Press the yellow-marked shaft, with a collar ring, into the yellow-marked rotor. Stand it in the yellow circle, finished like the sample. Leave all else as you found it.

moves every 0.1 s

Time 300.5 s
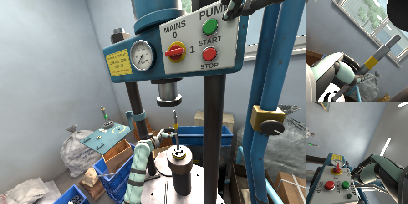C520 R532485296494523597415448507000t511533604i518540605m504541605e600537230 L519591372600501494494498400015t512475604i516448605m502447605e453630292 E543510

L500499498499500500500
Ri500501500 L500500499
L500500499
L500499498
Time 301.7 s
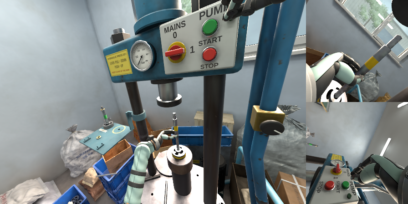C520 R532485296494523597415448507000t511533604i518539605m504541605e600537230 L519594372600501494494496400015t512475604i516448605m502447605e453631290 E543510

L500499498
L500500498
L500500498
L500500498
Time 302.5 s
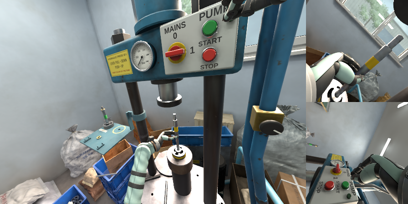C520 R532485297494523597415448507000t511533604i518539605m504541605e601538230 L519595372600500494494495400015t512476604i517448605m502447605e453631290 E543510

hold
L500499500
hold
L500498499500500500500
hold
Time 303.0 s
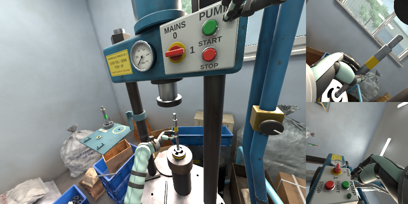C520 R532485297494523597415448507000t511533604i518539605m504541605e600538230 L519595372600500494494495400015t512476604i517448605m502447605e453631290 E543510

hold
hold
Rt501503499
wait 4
L500497499
hold
L500496499
L501496498
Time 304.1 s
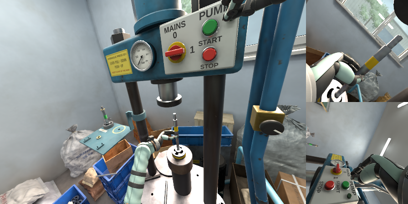C520 R532485297494523597415448507000t512533604i518539605m504540605e600537230 L519595372600501494494495400015t512476604i516448605m502447605e453631290 E543510

hold
L499496497
L498496496
L499497497
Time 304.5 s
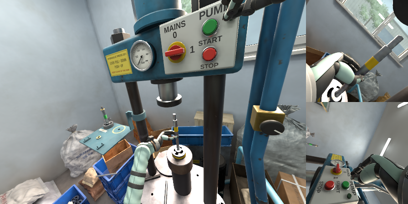C520 R532485296494523597415448507000t512533604i518539605m504540605e600537230 L519595371600501494494495400015t511475604i516448605m501447605e452631290 E543510

L500498498
L500499498
L500500498
R500499498 L500500499
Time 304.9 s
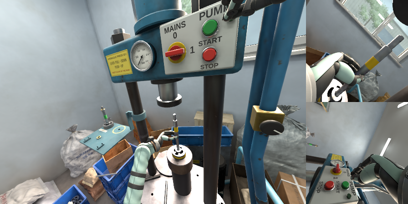C520 R532485297494523597415448507000t512533604i518540605m504540605e600537230 L519595371600500494494495400015t512476604i517448605m501447605e452631290 E543510

hold
L500499500
L500498501
L499497501
hold
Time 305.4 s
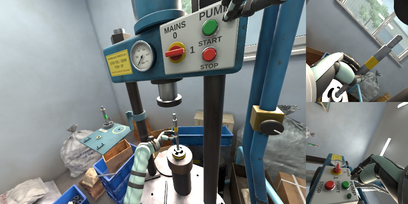C520 R532485297494523597415448507000t512533604i518540605m504541605e600538230 L519595372600501494494495400015t511475604i516448605m501447605e452631290 E543510

L500495499t503473489m502512494
hold
Ri500501500 L500497497
L500499498
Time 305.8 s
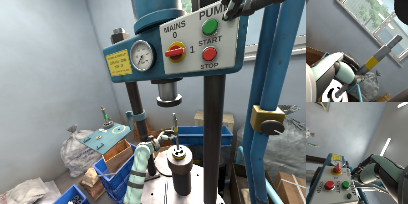C520 R532485296494523597415448507000t512533604i518540605m504541605e600537230 L519595372600500494494495400015t511476604i516448605m502447605e452631290 E543510

L500500499
hold
L500499498
L500500498500500500500
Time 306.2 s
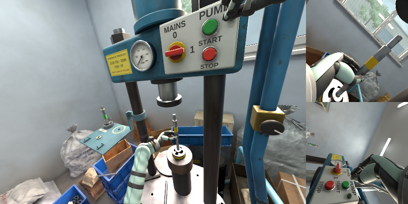C520 R532485297494523597415448507000t512533604i518540605m504540605e600537230 L519596372600500494494495400015t511476604i516448605m502447605e452631289 E543510

L500500498499500500500
L500500498
L500500498
L500500498499500500500
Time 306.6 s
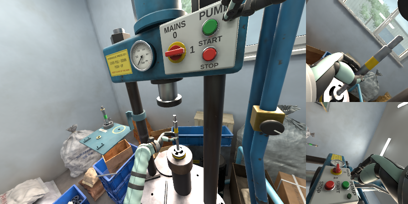C520 R532485297494523597415448507000t512533604i518540605m504540605e600537230 L519597372600500494494494400015t511476604i516448605m502447605e452631289 E543510

L499501499
L499502499
hold
hold
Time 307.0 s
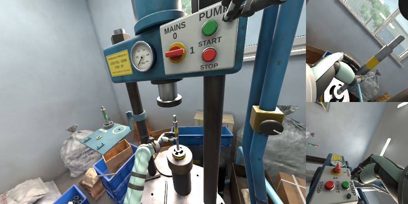C520 R532486297494523597415448507000t512533604i518540605m504540605e600538230 L519598372600500494494493400015t512476604i517449605m502447605e452631289 E543510

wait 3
Li500516494
L500500500
hold
hold
L499499499
hold
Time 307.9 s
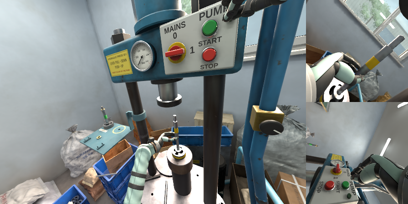C520 R532485297494523597415448507000t512533604i518540605m504541605e600538230 L519598372600500494494493400015t513476604i518449605m502447605e452631289 E543510

hold
L500497499
hold
hold
hold
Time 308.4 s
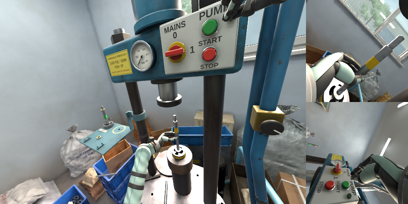C520 R532485297494523597415448507000t512533604i518540605m504541605e600537230 L519598372600500494494493400015t512476604i517449605m502447605e452631289 E543510

hold
hold
Ri500501500 L500497499
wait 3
R499498507 L500499498t502484495i500509497m501507497
R498498516 L499499498t500499500i500501500m500501500
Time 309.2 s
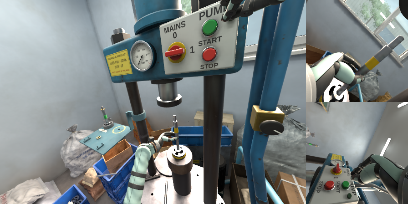C520 R532485298494523597415448507000t512533604i518540605m504541605e600537231 L519598372600500494494493400015t512476604i517449605m502447605e452631289 E543510

R498499520 Lt500501500i500499500m500499500
R498499520 Lt500501500i500498500m500499500
R498498519 L500499498t500501500i500498500m500498500
R499497518 Lt500502500i500498500m500497500
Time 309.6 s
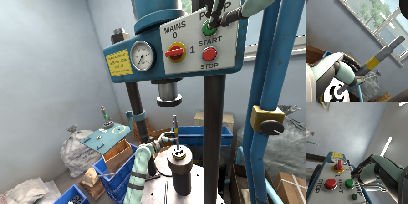C520 R531485308494523597415448507000t512533604i518540605m504541605e596538236 L519598372600500494494493400020t512479604i518446605m502445605e452631289 E543510

R502498514 Lt500507500i500492500m500492500
R504499508 L500498499t501508500i500490500m501491500
R505499506 Lt501506500
R506499506
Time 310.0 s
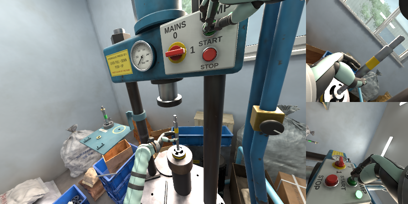C520 R532485313494523597415448507000t512533604i518540605m504540605e594538238 L519598372600500494494493400036t512485605i518437605m503436605e452631289 E543510

R505499505 Lt500501500
R503499501t501509496i500497498m500498499
R497499491t503523490i499488494m500494497
R490499481t506533481i497481488m501489494
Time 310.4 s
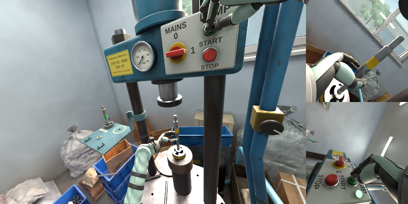C520 R532485312494522597415448507000t510535603i517539604m503541605e594538238 L519598372600500494494493400038t513487604i518436605m503435605e452631290 E543510

R491499483t507532480i498480487m501489493
R495498490t508529482
Ri498484490
Rt507528483i498484490
